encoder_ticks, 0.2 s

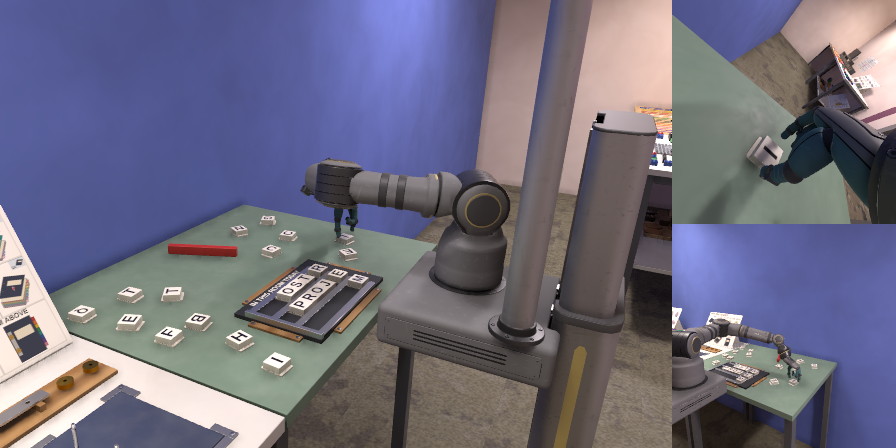R joints -25 85 -78 91 57 50 51, 460 -286 34, 0 0 -100, -21 -98 0, 31, tips 13 9 104, 13 69 105, 5 37 62. Torso joints 549. Base. Camera -130 993 587, 41 -84 -35, -89 -45 3
1760,3015,1166,3084,2691,2618,2623,31,13,9,104,13,69,105,5,37,62,549,0,0,2048

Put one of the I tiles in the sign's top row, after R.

1760,3019,1170,3084,2695,2613,2625,31,13,10,104,13,69,105,5,37,62,549,0,0,2048
